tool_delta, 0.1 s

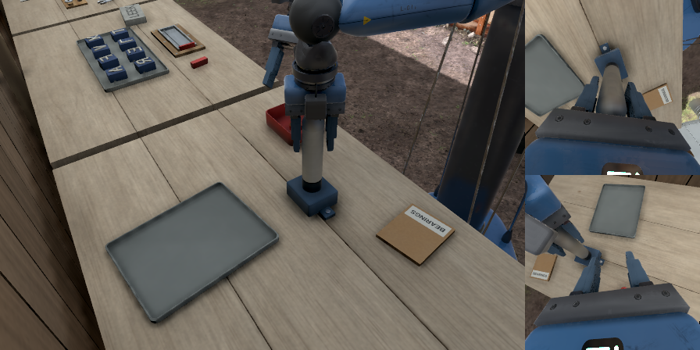R 10 400 701, -36 71 -61, -86 0 51, 47. L 60 448 576, 0 100 1, 100 0 -3, 48. Base. Camera 591, -5 67 74, 100 7 0

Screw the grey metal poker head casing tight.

L500500500499500445500 B500500500
